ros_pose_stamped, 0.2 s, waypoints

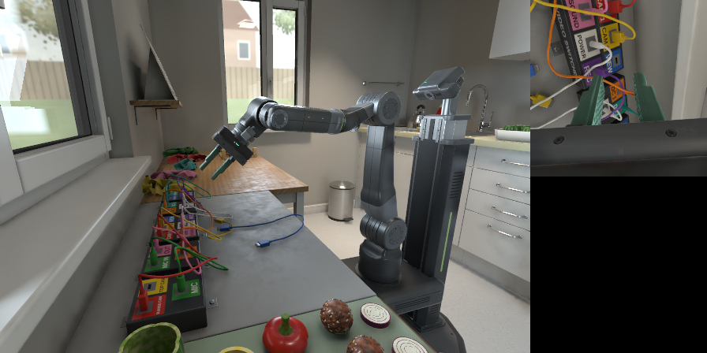R 665 -4 942, 71 -3 -70, 70 -2 71, 30. Base. Camera 712 714 1103, -27 -93 -25, -96 28 -2
pose: {position: {x: 0.6651, y: -0.0039, z: 0.9421}, orientation: {x: 0.663, y: 0.641, z: 0.268, w: 0.280}}
gripper: {position: 0.0299}
base: {forward: 0.0000, left: 0.0000, turn_left: 0.000}

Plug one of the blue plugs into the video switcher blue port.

pose: {position: {x: 0.6512, y: -0.0051, z: 0.9406}, orientation: {x: 0.538, y: 0.747, z: 0.213, w: 0.329}}
